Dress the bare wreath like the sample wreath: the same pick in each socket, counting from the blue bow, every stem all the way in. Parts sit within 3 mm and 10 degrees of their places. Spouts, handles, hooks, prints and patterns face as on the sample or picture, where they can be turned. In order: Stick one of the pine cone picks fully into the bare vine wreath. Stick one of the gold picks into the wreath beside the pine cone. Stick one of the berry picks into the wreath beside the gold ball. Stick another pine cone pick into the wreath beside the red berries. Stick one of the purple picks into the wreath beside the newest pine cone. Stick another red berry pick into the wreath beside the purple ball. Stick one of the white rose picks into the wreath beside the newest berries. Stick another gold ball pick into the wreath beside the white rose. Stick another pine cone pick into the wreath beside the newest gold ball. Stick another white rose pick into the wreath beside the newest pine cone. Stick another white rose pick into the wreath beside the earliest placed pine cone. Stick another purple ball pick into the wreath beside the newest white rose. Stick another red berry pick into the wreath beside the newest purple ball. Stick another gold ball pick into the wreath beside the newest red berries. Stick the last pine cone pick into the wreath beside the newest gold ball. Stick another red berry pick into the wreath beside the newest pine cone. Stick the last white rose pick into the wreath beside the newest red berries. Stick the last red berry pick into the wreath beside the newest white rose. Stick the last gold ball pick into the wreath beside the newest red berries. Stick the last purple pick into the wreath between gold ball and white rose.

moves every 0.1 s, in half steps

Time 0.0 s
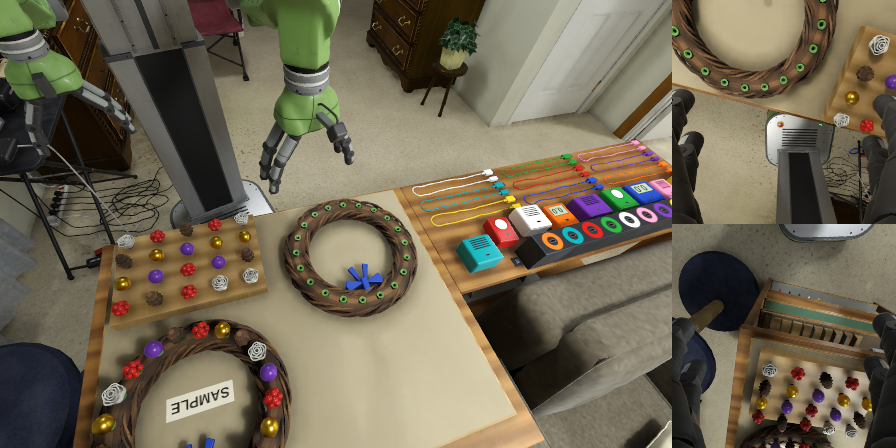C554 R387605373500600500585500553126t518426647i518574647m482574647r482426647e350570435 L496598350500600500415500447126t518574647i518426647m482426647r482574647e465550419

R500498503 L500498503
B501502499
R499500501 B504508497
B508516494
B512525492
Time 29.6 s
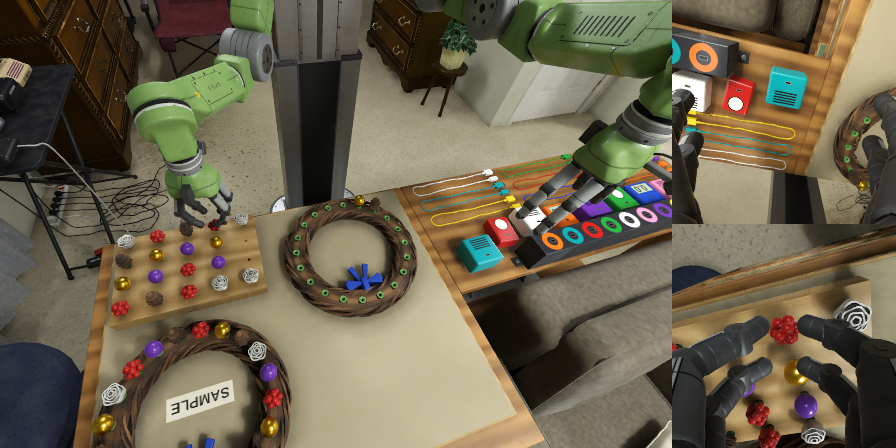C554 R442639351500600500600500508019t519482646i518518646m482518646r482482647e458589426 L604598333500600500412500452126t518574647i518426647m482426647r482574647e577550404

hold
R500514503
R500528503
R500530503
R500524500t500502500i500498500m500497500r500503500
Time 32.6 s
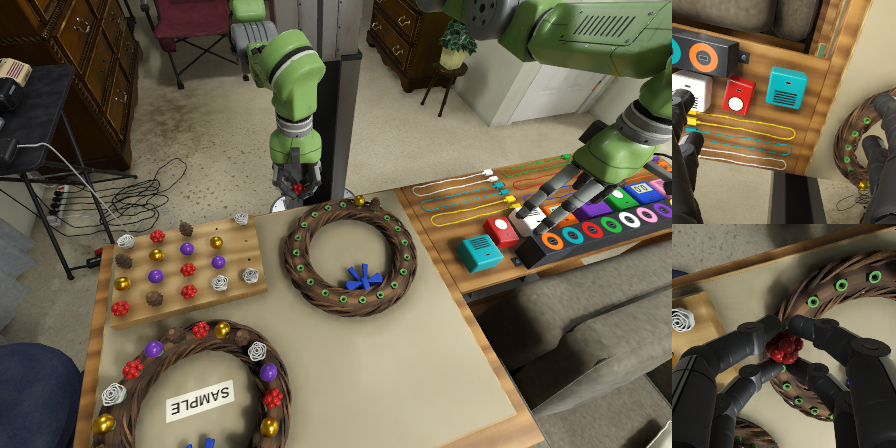C554 R492624362499600500600501508004t519491647i518511647m482509648r482491647e463586429 L604598333500600500412501452126t518574647i518426647m482426647r482574647e577550404

R600498544
R598500544
R591504539
R568512531
R542518520
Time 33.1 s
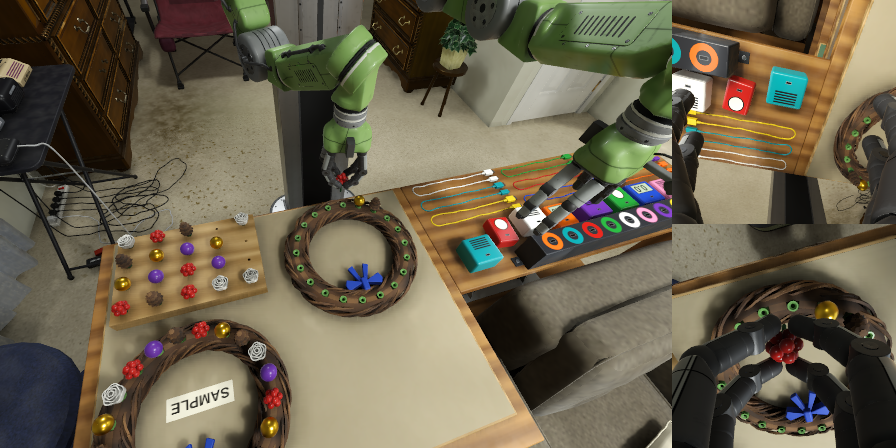C554 R514626371499600500600501508004t519491647i518511647m482509648r482491647e467588427 L604598333500600500412500452126t518574647i518426647m482426647r482574647e577550404

R518514510
hold
hold
hold
R499516501500496500500
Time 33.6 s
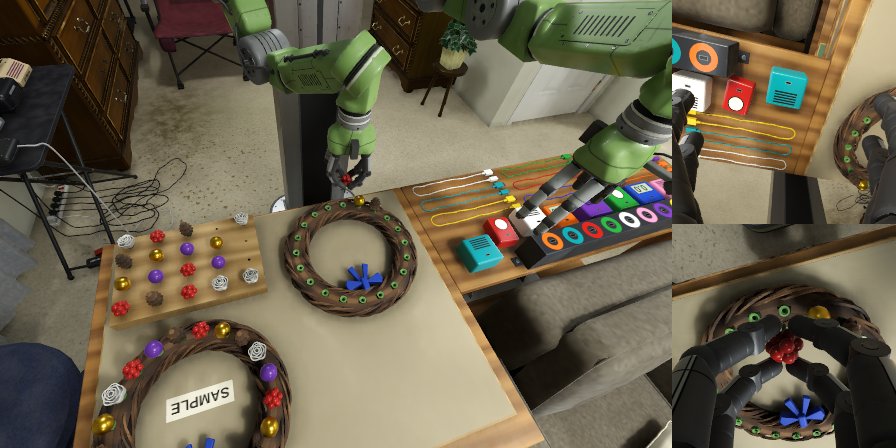C554 R516627372500600500600500508004t519491647i518511647m482509648r482491647e468590427 L604598333500600500412500452126t518574647i518426647m482426647r482574647e577551404

R499532501500490500500e496510504
R499542501499488499500e492510508
R499544501499488499500e493514507
R500538503
R499524501
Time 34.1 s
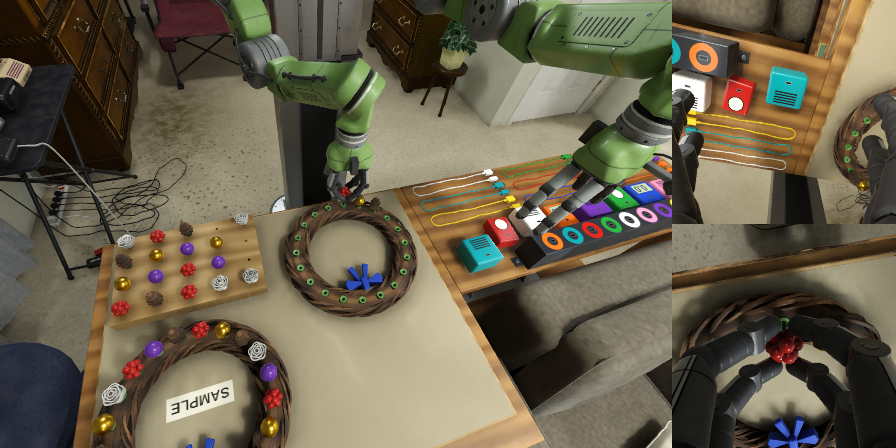C554 R516638372500600500599500517004t519491647i518511647m482509648r482491647e466593429 L604598333500600500412500452126t518574647i518426647m482426647r482574647e577551404

R499516501
R497514503m500491496r500508497
Rt499503498i500495498m500495497r500504497
R499504501t499497499i500501499m500502498r500498499
Rt499493500i500505500m500507499r500493500
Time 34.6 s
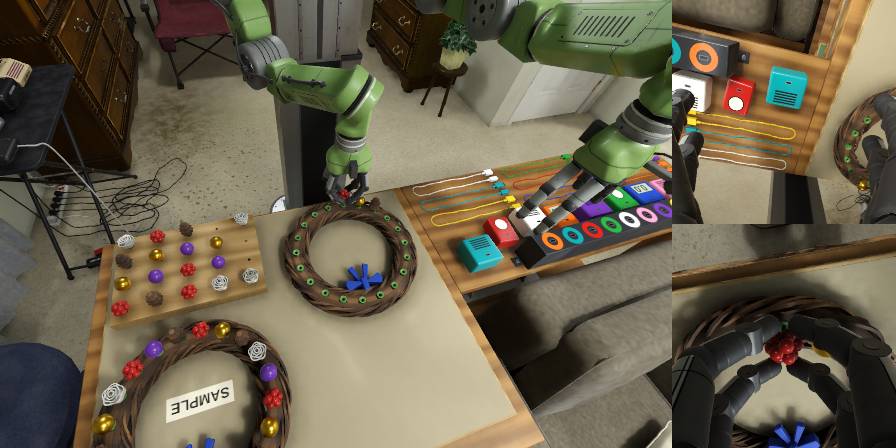C554 R516640372500600500599500517006t519489646i518511646m482510646r482490646e466594429 L604598333500600500412500452126t518574647i518426647m482426647r482574647e577551404

Rt499493500i500506500m500508500r500493500
Rt500494501i500506501m500508501r500493501
Rt500497500r500497500
Rt500499500i500501500m500501500
Rt500501500
Ri500499500
hold
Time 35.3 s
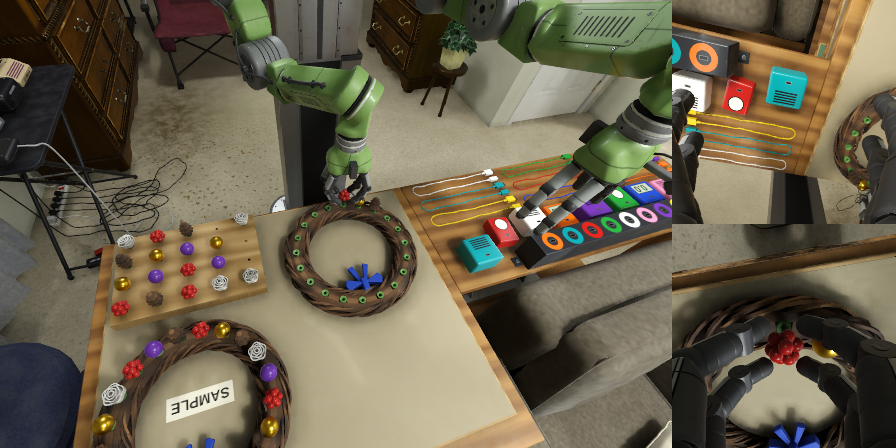C554 R516640372500600500599500517017t518483647i518517647m482517647r482483647e466594429 L604598333500600500412500452126t518574647i518426647m482426647r482574647e577551404

hold
R499474501
R499452501t500503500i500497500m500497500r500503500
R500458494t500505500i500495500m500495500r500505500
R501478484t500505500i500495500m500495500
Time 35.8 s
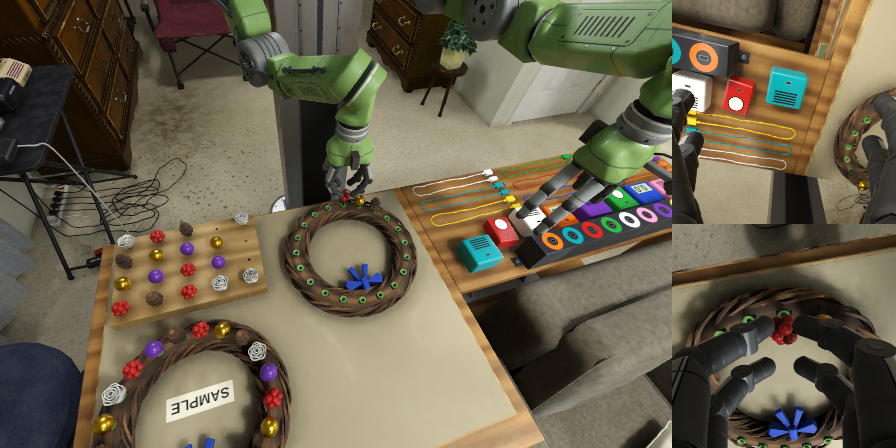C554 R516633371500600500599500517010t518487647i518514647m482514647r482486647e467592428 L604598333500600500412500452126t518574647i518426647m482426647r482574647e577551404

R503490480t500505500i500495500m500495500r500505500
R503496483t500505500i500495500m500495500r500505500
R500504492t500505500i500495500m500495500r500505500
R499508499t500505500i500495500m500495500r500505500
R499510501500500500500t500504500i500495500m500494500r500505500
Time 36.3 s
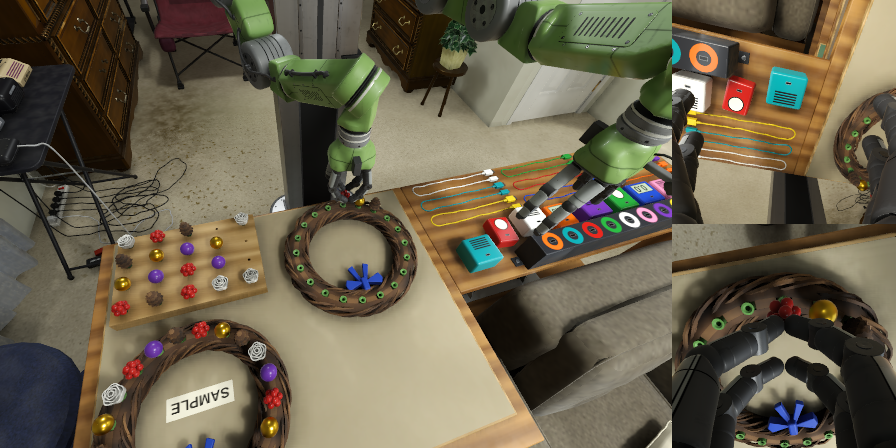C554 R516634368500600500599500517000t518494647i518508647m482508647r482492647e469591425 L604598333500600500412500452126t518574647i518426647m482426647r482574647e577551404

R500512503t500503498i500495498m500495498r500504498
R499516501t500507496i500489495m500490495r500510495
R497522503t500511495i500484493m500485493r500515493
R496526501
R497526500i500486494
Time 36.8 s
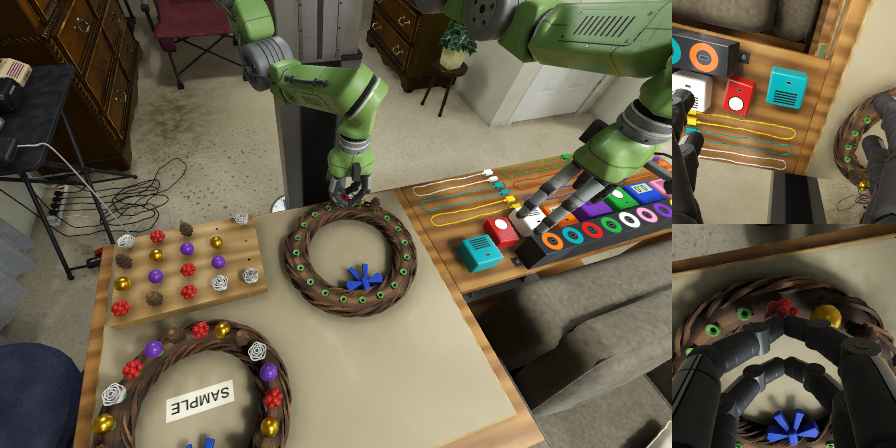C554 R516638368500600500599500517000t518495647i518506646m482505647r482494646e469593426 L604598333500600500412500452126t518574647i518426647m482426647r482574647e577551404

R497522503
R497516503
R496514504
hold
hold
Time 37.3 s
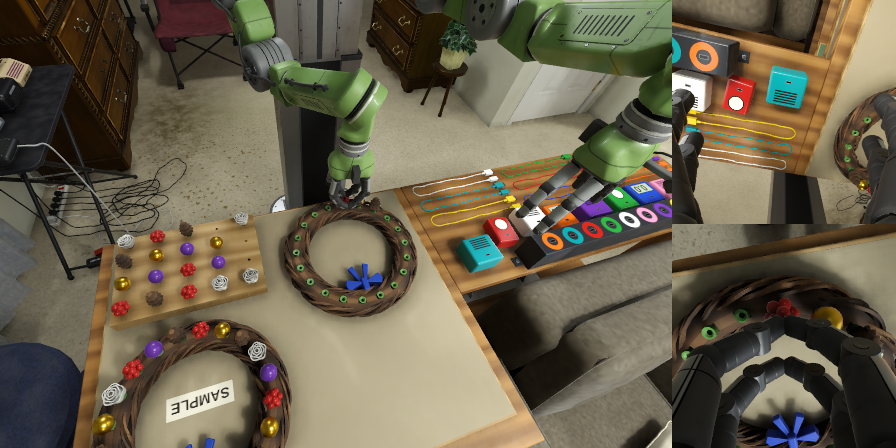C554 R517639368500600500599500517000t518495646i518506646m482505647r482494646e469593426 L604598334500600500412500452126t518574647i518426647m482426647r482574647e577551404

R496514501
R496512501
R494496503
R490480501m500487494r500513494
R467464496499496499500t500505497i500491496m500492496r500508496
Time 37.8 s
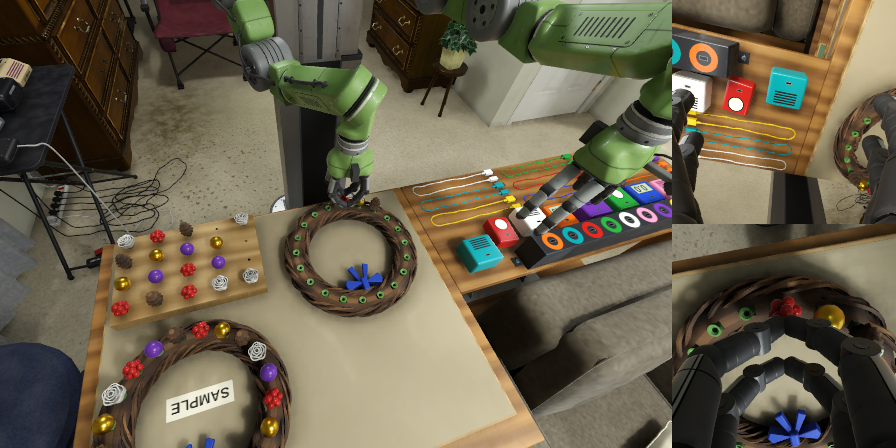C554 R515636367500600500599500517000t518495647i518506647m482505647r482494646e468593426 L604598333500600500412500452126t518574647i518426647m482426647r482574647e577551404

R438462489499492499500t500496499i500502499m500502499r500498499
R412476483500492500500t500490500i500509500m500509500r500491500
R397490479499492501500t500491500m500510500r500491500
R392498478499490501500
R392500478500490503500i500504500
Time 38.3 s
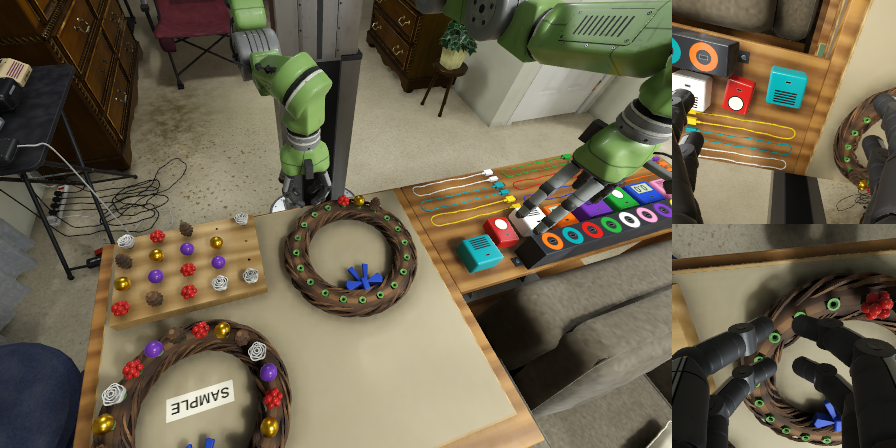C554 R491632362501600500597499525013t518485647i518514647m482515646r482486646e463590431 L604598333500600500412500452126t518574647i518426647m482426647r482574647e577551404

R392500475500492503500
R392500475500492503500
R391502476500492503500
R391500476499490501500
R391500476499490501500
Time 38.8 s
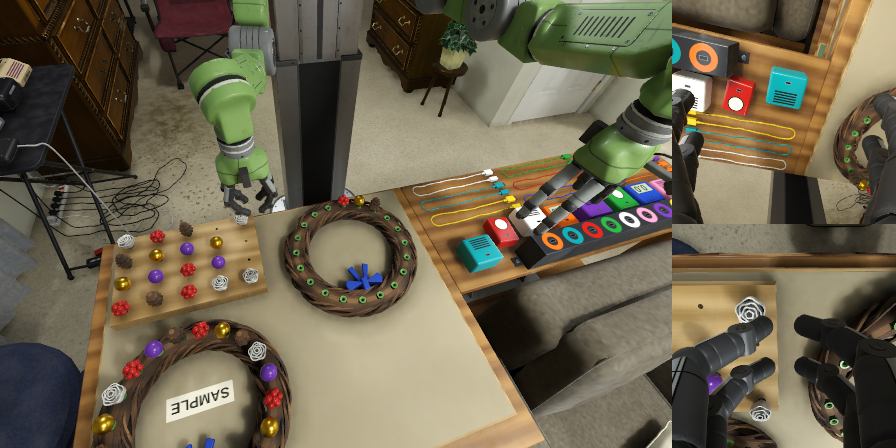C554 R463632355501600500594499533014t518485646i518516646m482516647r482485646e461589431 L604598333500600500412500452126t518574647i518426647m482426647r482574647e577551404

R391498476500492503500
R391500476500492503500
R392500475499490501500
R395506475499490501500
R402512479500492503500
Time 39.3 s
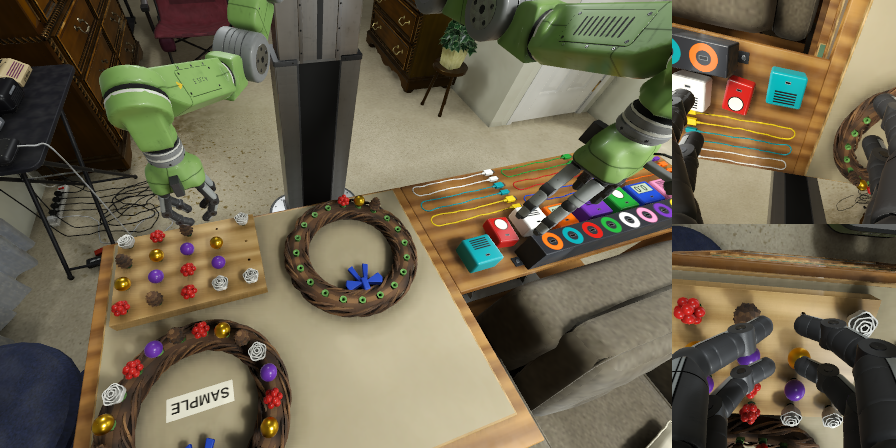C554 R435633348501600500591499540014t518485646i518516646m482516647r482485646e456587422 L604598333500600500412500452126t518574647i518426647m482426647r482574647e577551404

R434524487500492503500
R466530494499492501500
R490522499499494501500
hold
R501498501
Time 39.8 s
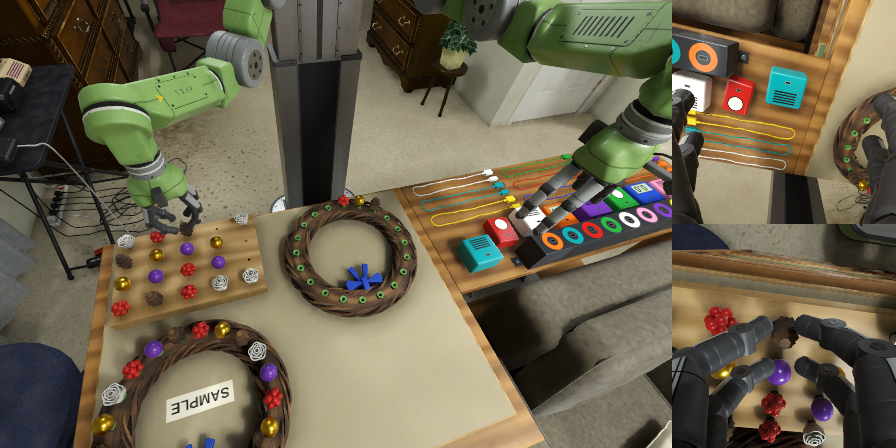C554 R428638347500600500589500545014t518485646i518516646m482516647r482485646e454588419 L604598333500600500412501452126t518574647i518426647m482426647r482574647e577551404

hold
hold
hold
R500514500
R501528501
R500530503
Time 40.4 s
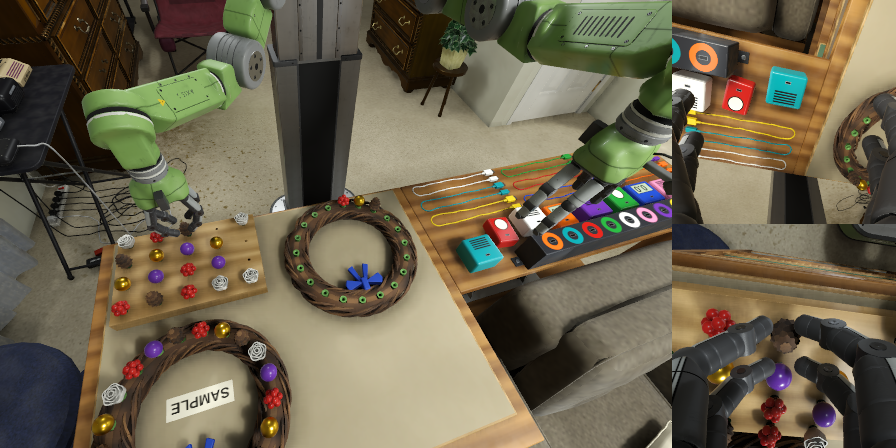C554 R428641347500600500589500545014t518485646i518516646m482516647r482485646e454589419 L604598333500600500412501452126t518574647i518426647m482426647r482574647e577551404

R500524503t500503500i500498500m500497500r500502500
R500516503t500505500i500495500m500495500r500504500
R500508503r500504500
Rt500505500i500495500m500495500r500504500
Rt500505500i500495500m500495500r500504500
